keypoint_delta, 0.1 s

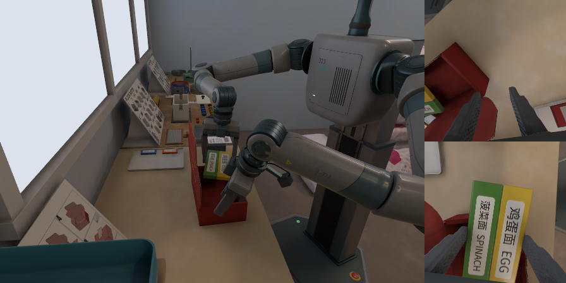R 32 525 883, -5 100 1, 100 5 -8, 99. L 35 471 567, -32 90 31, -32 20 -92, 50. Base. Camera 644, 1 45 89, 100 -1 0

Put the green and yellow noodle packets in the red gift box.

R496508434538500478457498514 L500500500501500500500500500 B500500500
